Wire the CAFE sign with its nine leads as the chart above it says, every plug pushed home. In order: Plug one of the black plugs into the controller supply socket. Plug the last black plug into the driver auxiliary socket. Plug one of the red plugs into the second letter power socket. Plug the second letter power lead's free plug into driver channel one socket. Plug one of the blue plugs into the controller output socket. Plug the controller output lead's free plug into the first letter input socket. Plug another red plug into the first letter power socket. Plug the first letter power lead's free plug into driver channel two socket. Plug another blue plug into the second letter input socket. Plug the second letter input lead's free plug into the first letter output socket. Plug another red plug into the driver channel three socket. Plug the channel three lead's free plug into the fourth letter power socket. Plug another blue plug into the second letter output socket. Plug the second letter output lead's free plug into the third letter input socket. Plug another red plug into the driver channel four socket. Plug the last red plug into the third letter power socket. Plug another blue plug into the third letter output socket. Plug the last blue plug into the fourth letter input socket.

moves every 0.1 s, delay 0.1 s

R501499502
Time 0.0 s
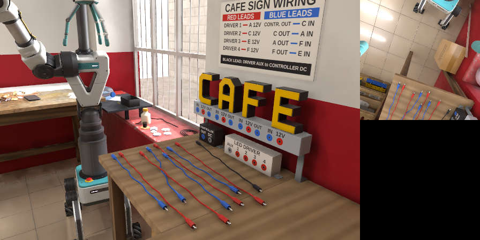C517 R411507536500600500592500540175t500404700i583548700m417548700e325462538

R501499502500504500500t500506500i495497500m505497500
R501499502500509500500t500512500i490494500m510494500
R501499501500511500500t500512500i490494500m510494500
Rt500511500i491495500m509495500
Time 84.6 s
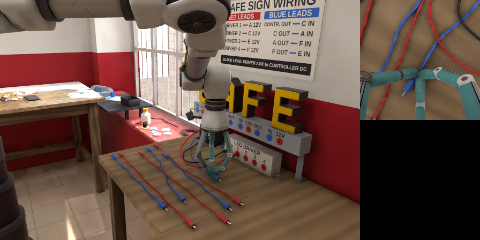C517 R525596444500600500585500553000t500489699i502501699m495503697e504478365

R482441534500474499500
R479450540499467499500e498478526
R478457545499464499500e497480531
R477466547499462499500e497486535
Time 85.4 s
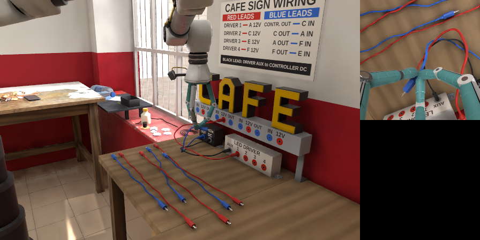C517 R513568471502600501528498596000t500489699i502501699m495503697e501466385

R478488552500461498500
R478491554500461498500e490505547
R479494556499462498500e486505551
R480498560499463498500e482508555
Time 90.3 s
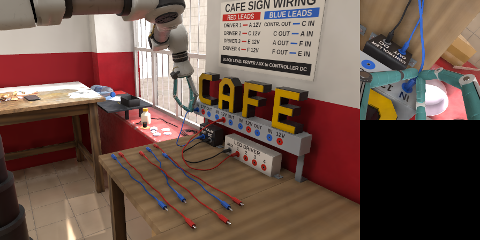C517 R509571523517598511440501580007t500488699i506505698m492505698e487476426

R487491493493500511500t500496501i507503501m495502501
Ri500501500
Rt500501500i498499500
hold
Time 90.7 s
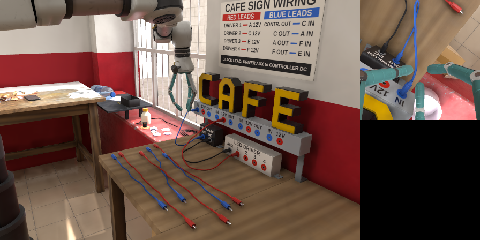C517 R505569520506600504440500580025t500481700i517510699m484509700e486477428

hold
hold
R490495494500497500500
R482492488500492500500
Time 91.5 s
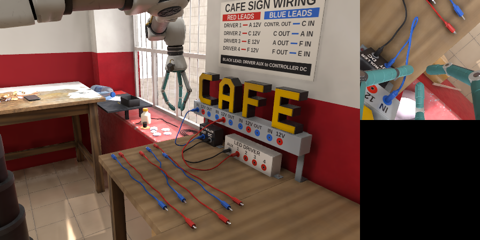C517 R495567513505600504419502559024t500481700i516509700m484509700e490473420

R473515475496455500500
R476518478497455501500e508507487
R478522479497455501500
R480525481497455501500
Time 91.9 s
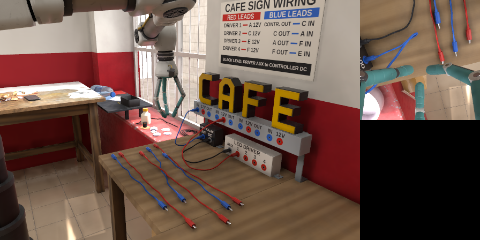C517 R488572505503600502402503518024t500481700i516509700m484509700e493474416

R481529482498455501500
R483532484498456501500
R486534486498460501500e503519496
R488534488499466501500e501517500
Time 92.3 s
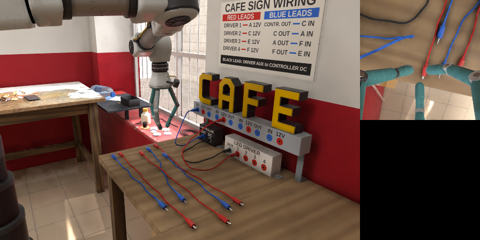C517 R482583499501600501407501462024t500481700i516509700m484509700e495480413

R492532492499476501500e500516501
R494528495500485501500e500517501
R496521498500493500500
R498514499
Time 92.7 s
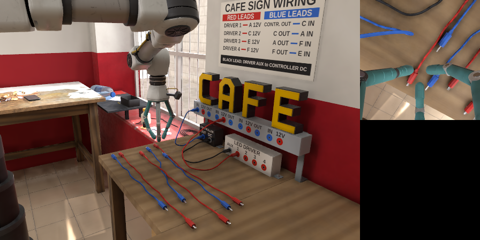C517 R480594497500600500418500442024t500481700i516509700m484509700e495485413

R499507500
hold
hold
hold
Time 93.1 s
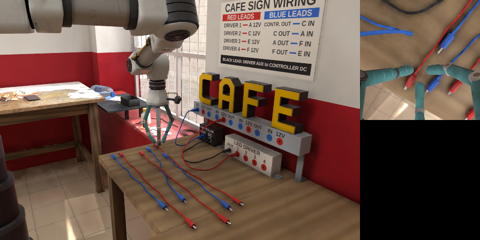C517 R480596497500600500418500442024t500481700i516509700m484509700e495487413

hold
R496505503
R493510506
R493515506500500501500
R495514504
R498511502
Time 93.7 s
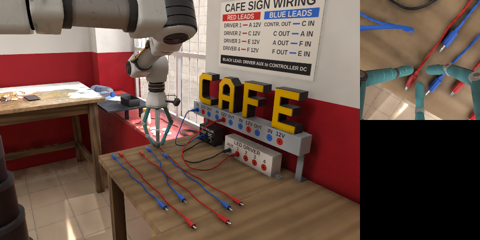C517 R478599498500600500418500442024t500481700i516509700m484509700e494490415

R499507500
hold
R498501500
hold
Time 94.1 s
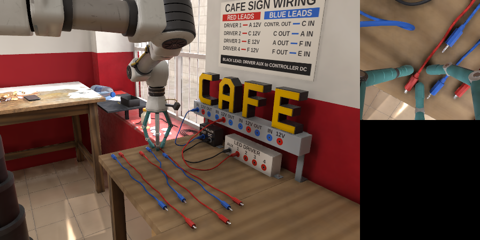C517 R478602498499600500418500442024t500481700i516509700m484509700e494491415

Rt500501500
Rt500501499
hold
Rt500506500i496498500m505498500
Rt500504500
Rt500504500i496498500m505498500
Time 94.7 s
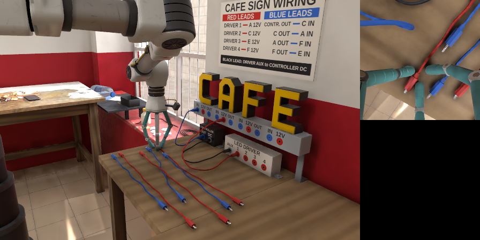C517 R478602498499600500418500442016t500486699i513507699m487507700e494491415

Rt500505500i496498500m505497500
Ri496498500
Rt500499500i496498500m500499500
Ri495497500
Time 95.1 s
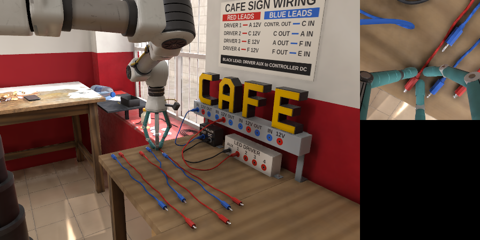C517 R478602498499600500418500442011t500488700i510506700m489507700e494491415

Ri495497500
Ri495497500
Ri495497500
Ri495497500
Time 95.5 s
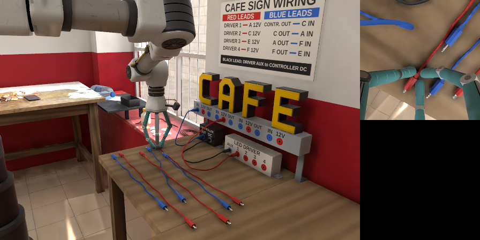C517 R478602498499600500418500442009t500486700i505503700m488507700e494491415

Ri495497500
R499500501i495497500
Rt500508498i491495496m510495497
Rt500515495i483490491m519489492
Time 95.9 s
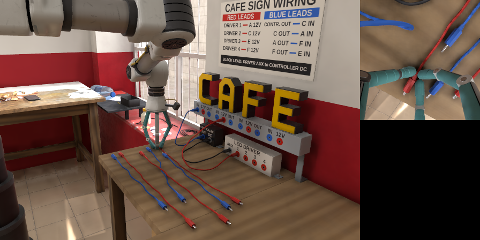C517 R478602498499600500418500442004t500487699i501501700m490506699e494491415

Rt500521492i477486486m525486488
hold
Rt500516494i480488489m518490492
Rt500513495i483490491m514492494
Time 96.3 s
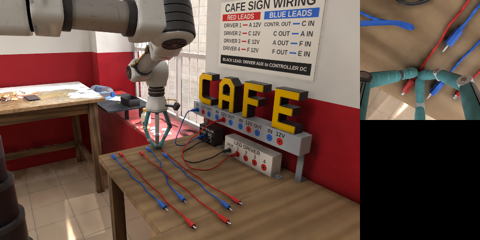C517 R478602498499600500418500442000t500490699i501501699m494504698e494491415

Rt500513496
hold
hold
R498493500
R496484499500501499500
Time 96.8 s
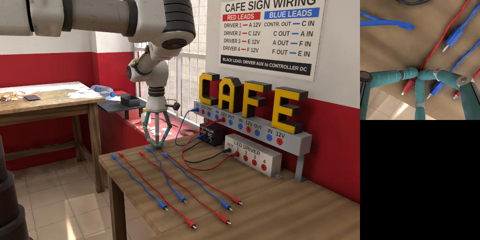C517 R478602498499600500418500442000t500490699i501502699m494504698e494491415

R495464497500508499500e504478494
R493446495500517499500e505467491
R494437495500528499500e505461488
R496438496500535500500e504465488
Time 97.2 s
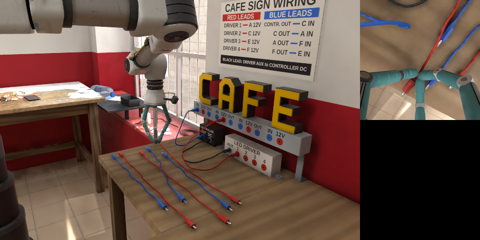C517 R477590497500600501413501451000t500490699i501502699m494504698e495482413

R502444498500540500500
R506449501500542500500
R513454504501544499500e499475495
R520459507501544499500e498478497
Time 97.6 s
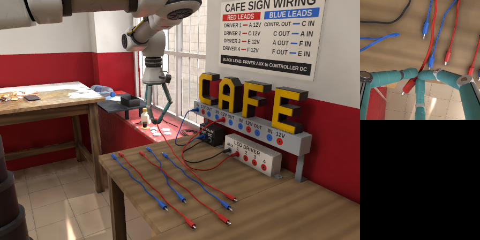C517 R478572497501600501400501494000t500490699i501502699m494504698e496472410

R528469511501544499500e497484500
R535479515501543500500e496492506
R541492520502543500500e495500511
R544503523502541499500
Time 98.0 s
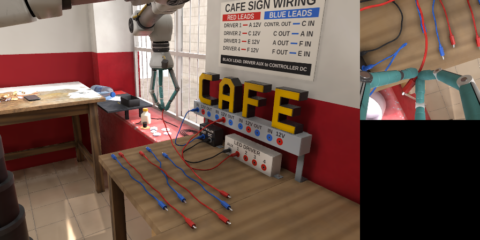C517 R488562500502600502410501543000t500490699i501502699m494504698e494468411

R543512523502537499500
R539516522502530499500
R533516519501520499500
R526515515
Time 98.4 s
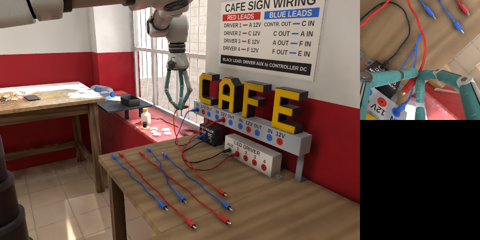C517 R502566508503600502434500575000t500490699i501502699m494504698e492473417

R517511511
R510507507
hold
hold
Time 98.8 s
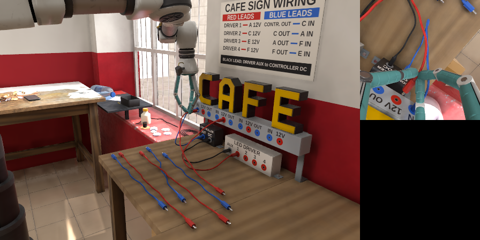C517 R508570512504600502439501579000t500490699i501502699m494504698e490477421

R499500500
hold
hold
hold
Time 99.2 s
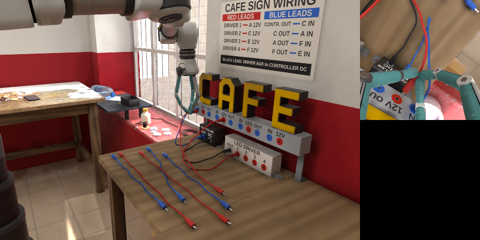C517 R509570512504600502438501579000t500490699i501502699m494504698e490477421

R503499501501500500500
R508499502501499500500e498500503
R510501504e497504504
R508502505e495504509
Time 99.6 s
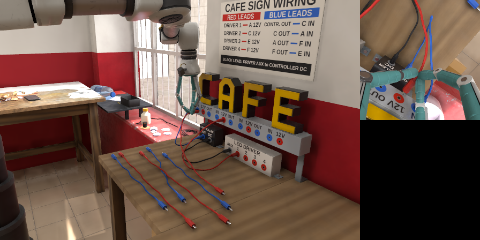C517 R511570512504600503438500578000t500490699i501502699m494504698e490477421

R505504506e495508507
R503503505500500499500
R502502504501500498500
R502499503502500497500
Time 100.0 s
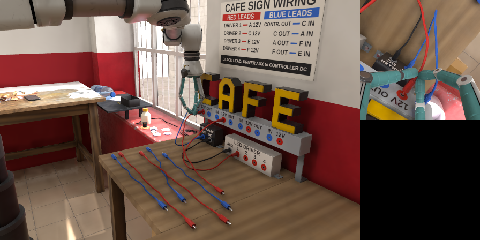C517 R513572514504600503438500578000t500490699i501502699m494504698e489479424

R502498502502500496500
R503496502502500496500
R502497502502500497500t500514495i481488490m516490493
Rt500516493i479486488m519489491
